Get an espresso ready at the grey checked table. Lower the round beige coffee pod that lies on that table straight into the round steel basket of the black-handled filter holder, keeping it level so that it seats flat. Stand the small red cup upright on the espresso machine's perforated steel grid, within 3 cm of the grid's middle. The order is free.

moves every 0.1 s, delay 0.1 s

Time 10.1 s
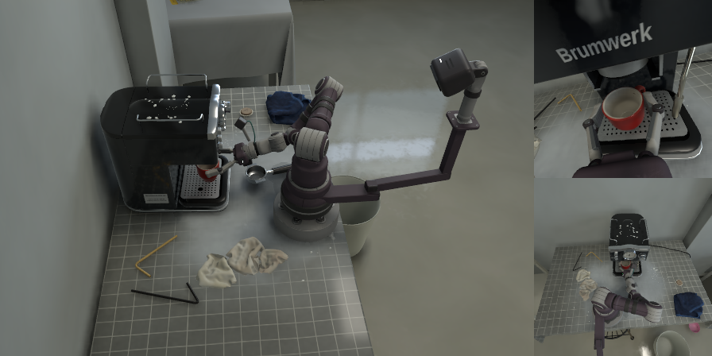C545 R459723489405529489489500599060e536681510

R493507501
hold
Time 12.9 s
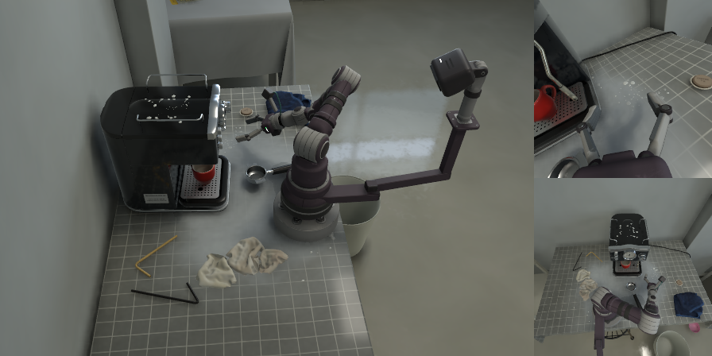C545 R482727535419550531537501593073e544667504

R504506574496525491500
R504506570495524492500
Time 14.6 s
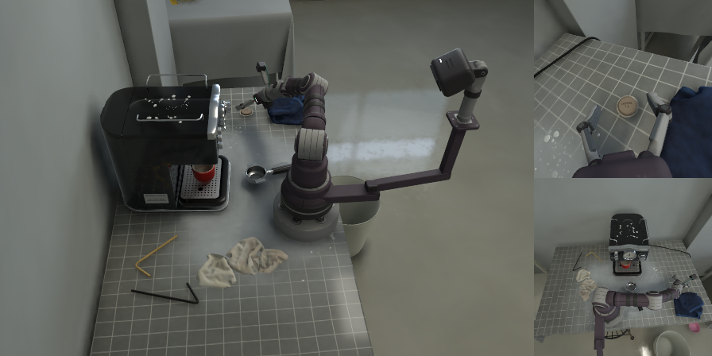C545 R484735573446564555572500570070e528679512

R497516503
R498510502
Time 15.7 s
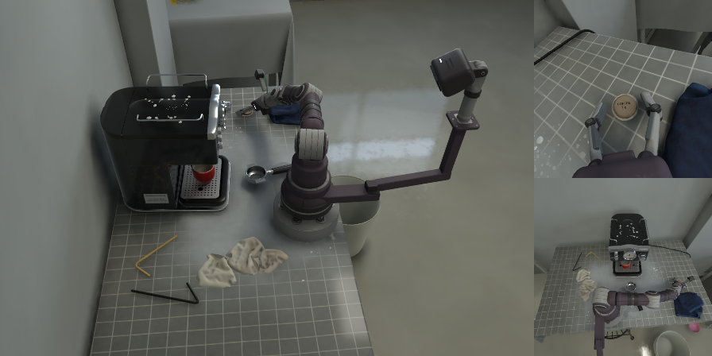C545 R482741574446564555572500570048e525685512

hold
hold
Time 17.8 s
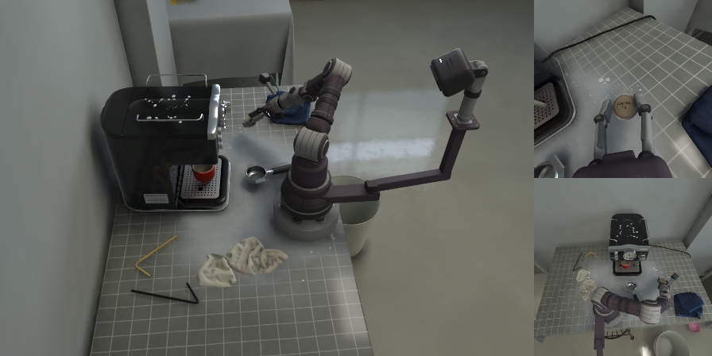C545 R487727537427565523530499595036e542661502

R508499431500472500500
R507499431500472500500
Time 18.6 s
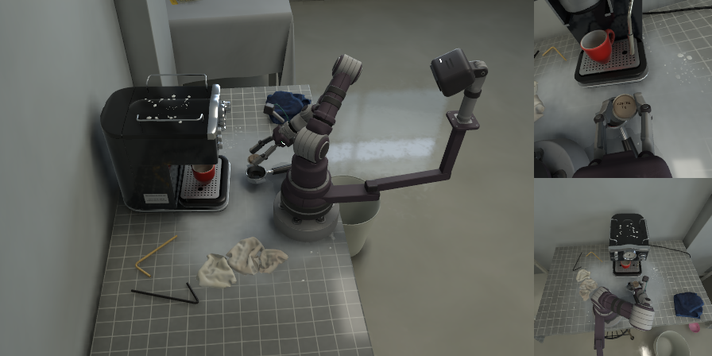C545 R491728502425564486482500598036e545656496

R501508491
hold
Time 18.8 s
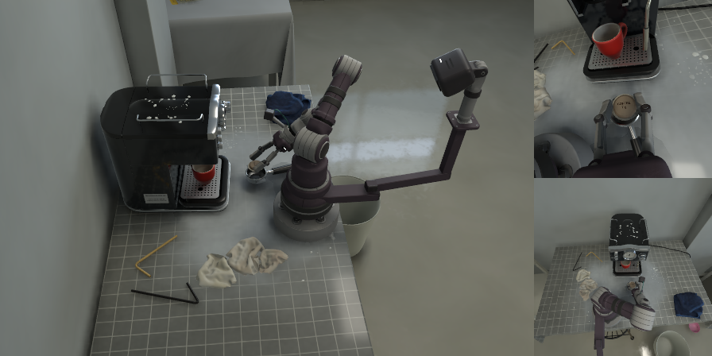C545 R492730497426564481476500597036e545657498

hold
hold
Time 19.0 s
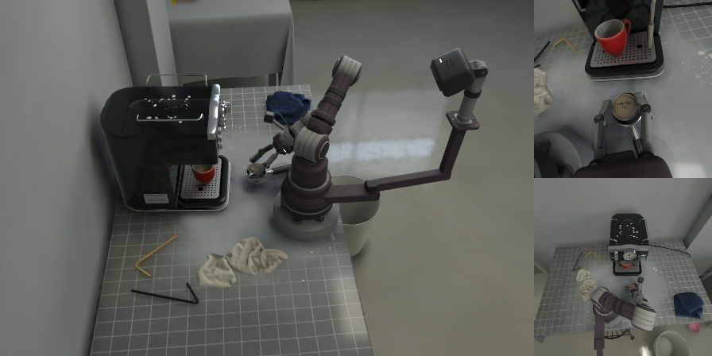C545 R492730497426564481475501597036e545658498

R500500500
hold
R500501500
R500505500
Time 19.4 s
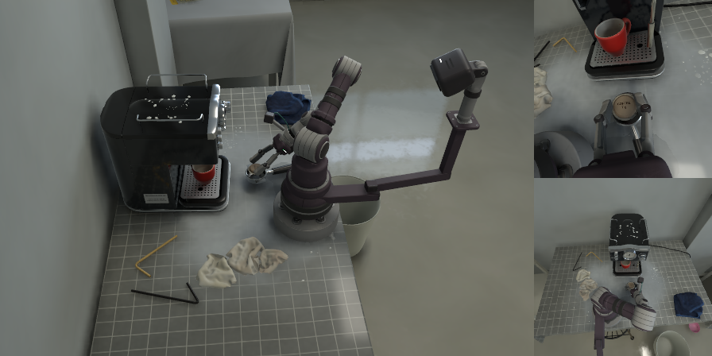C545 R492731497426564481475500597036e545658498

R501509501
R501510501
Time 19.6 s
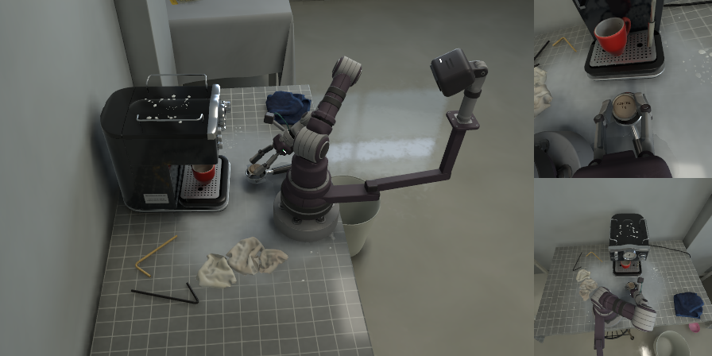C545 R492731497426564481475500597036e545658498

R501509500
hold
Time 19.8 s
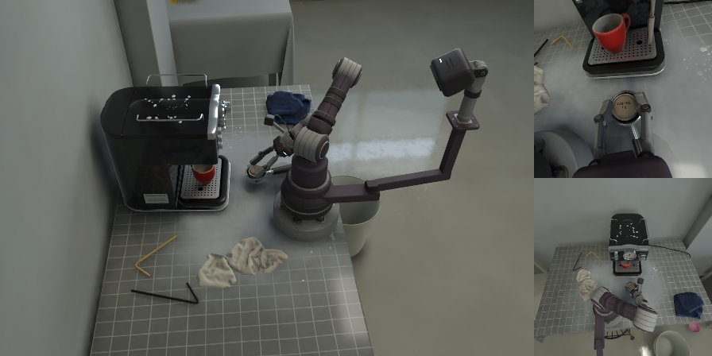C545 R492733497426564481475500597036e546660499

hold
R500501500
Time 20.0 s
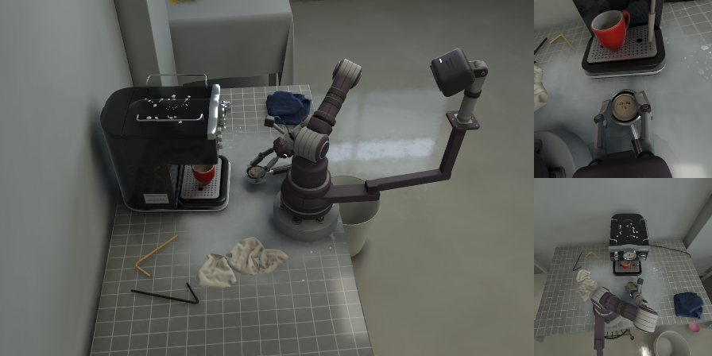C545 R492734497426564481475500597036e546661500

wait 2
R500500500500500500520
hold
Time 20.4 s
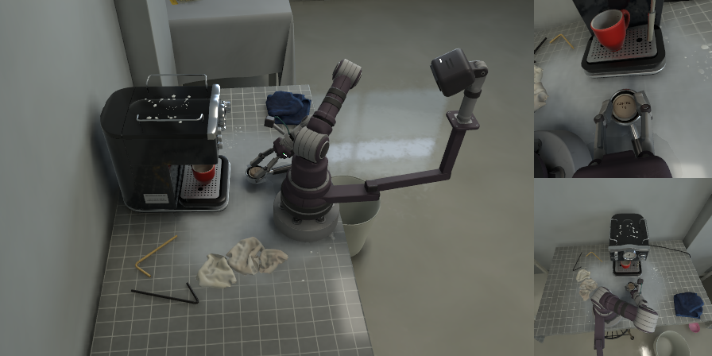C545 R492734497426564481475500597036e546661500

hold
hold
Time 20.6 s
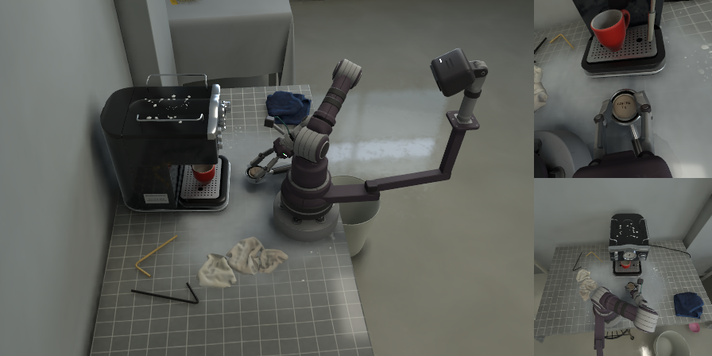C545 R492734497426564481475500597040e546661500

hold
hold
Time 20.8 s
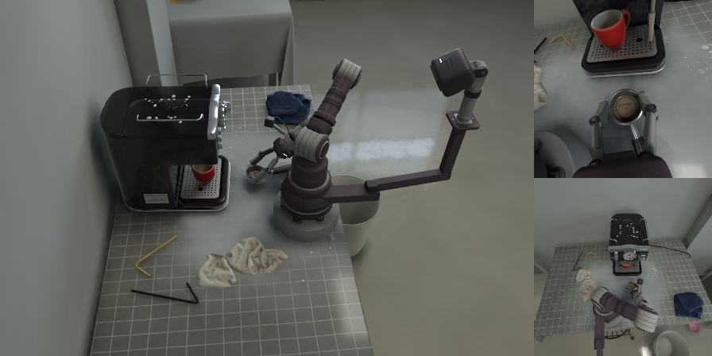C545 R492734497426564481475500597051e546661500

hold
hold
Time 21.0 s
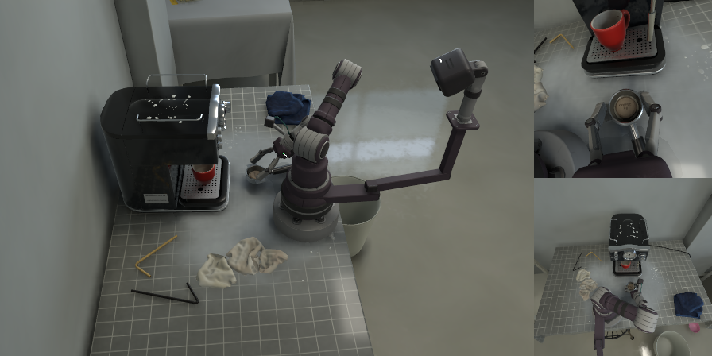C545 R492734497426564481475500597056e546661500

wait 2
R505487501500500500536
R511474503
R517461505
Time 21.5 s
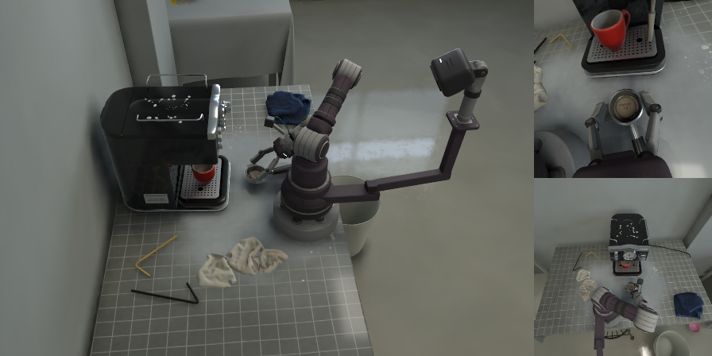C545 R492733497426564481475500597056e546660499

R519457505
R519460504
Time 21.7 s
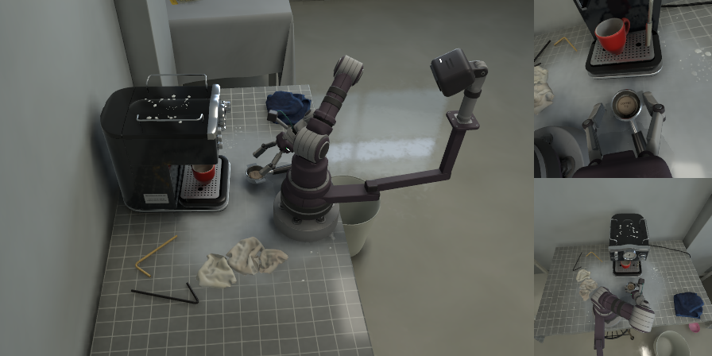C545 R496726498426564481476500597069e545652492

R518466504
R514475503
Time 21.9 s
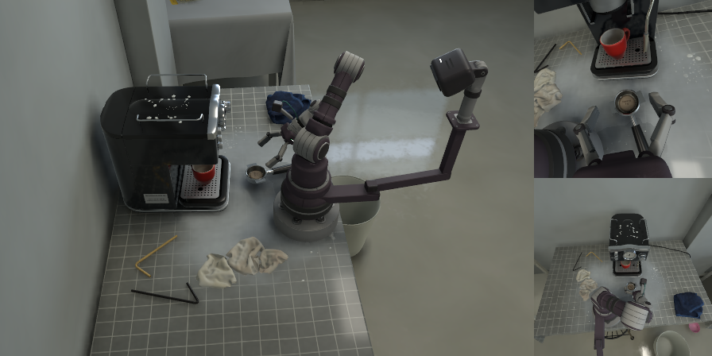C545 R499720499426565481476500597086e544647488

R510482502
hold
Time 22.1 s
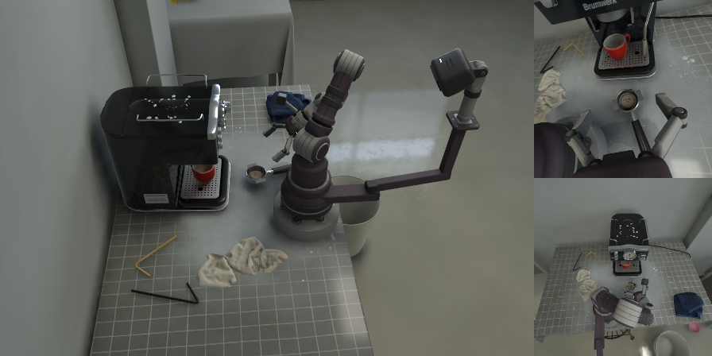C545 R501716499426565481476500597092e543646485

R503495500
hold
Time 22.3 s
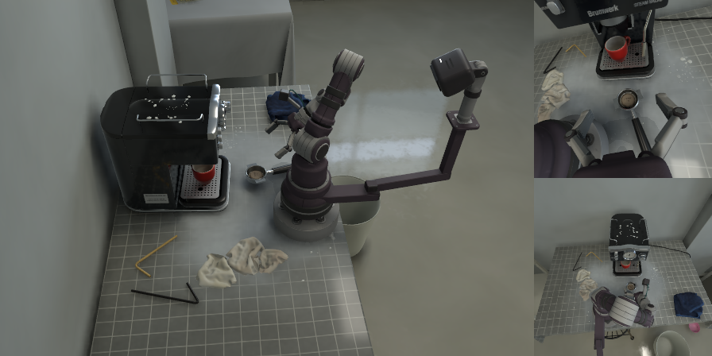C545 R502714499426565481475500597092e543645484

hold
hold
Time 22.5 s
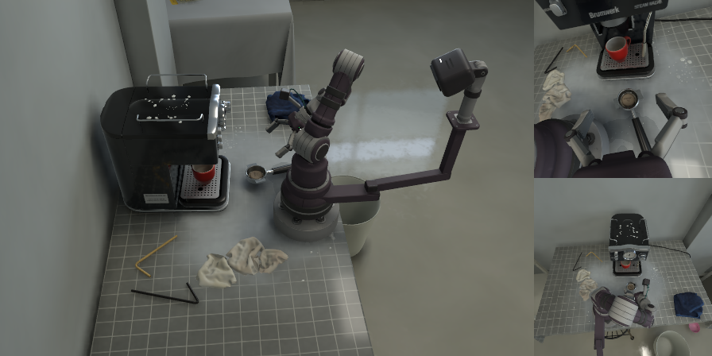C545 R502714499426564481475500597092e543645484

hold
hold
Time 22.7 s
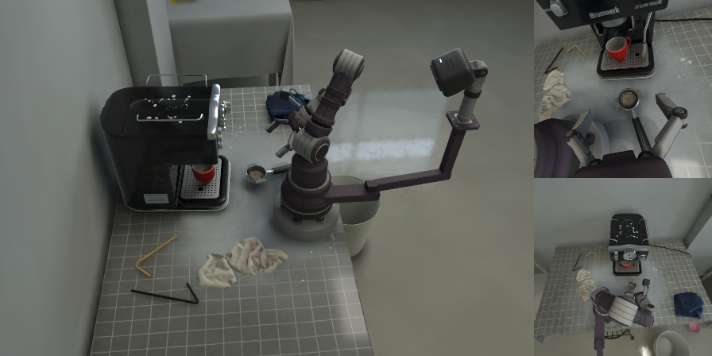C545 R502714499426564481475500597092e543645484

hold
hold
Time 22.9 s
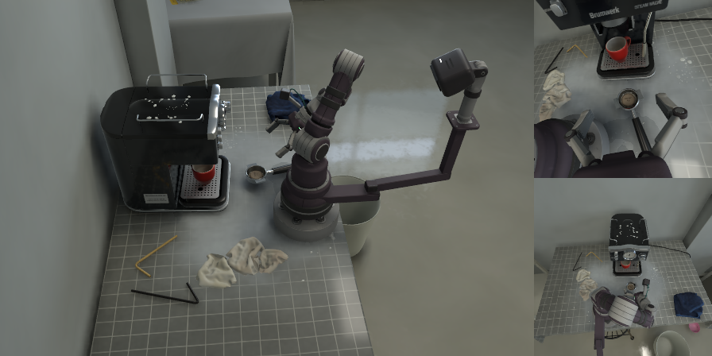C545 R502714499426564481475500597092e543645484

hold
hold
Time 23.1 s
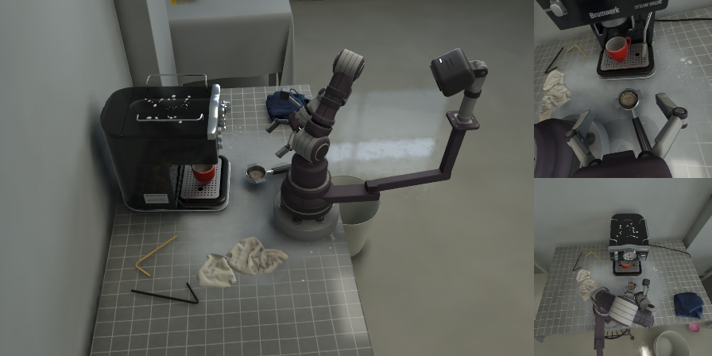C545 R502714499426564481475500597092e543645484

done
